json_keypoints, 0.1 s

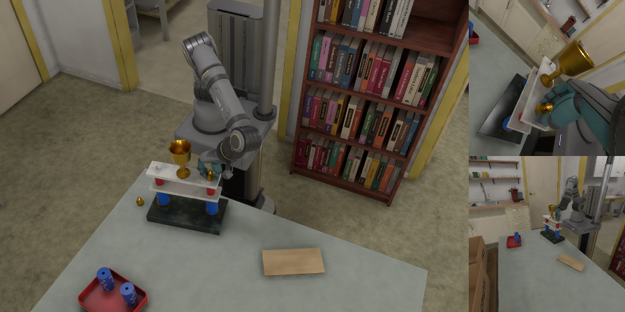R 388 161 1009, 0 0 -100, -10 -100 0, 16, tips 10 25 104, 18 54 105, 3 53 104. Base. Camera 1100 560 1954, -63 -28 -73, -41 91 0
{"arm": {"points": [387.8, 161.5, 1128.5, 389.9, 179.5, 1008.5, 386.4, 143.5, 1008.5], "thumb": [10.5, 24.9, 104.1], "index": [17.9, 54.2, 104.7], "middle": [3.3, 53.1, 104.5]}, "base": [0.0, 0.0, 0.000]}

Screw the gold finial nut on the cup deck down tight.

{"arm": {"points": [387.3, 160.7, 1128.0, 388.7, 179.0, 1008.0, 386.7, 142.1, 1008.1], "thumb": [10.4, 23.8, 104.1], "index": [17.9, 55.7, 104.7], "middle": [3.4, 54.1, 104.5]}}
